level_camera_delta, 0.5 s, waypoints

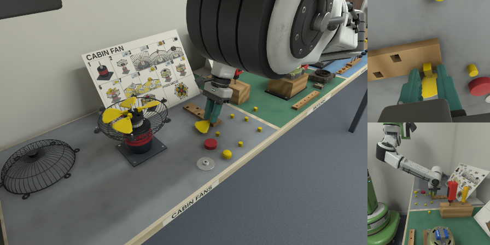R 67 497 704, -26 94 -21, 63 0 -78, 23. Base. Camera 531, -4 59 81, 100 7 0

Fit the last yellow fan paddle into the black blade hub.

R500501500500500500478 B500500500
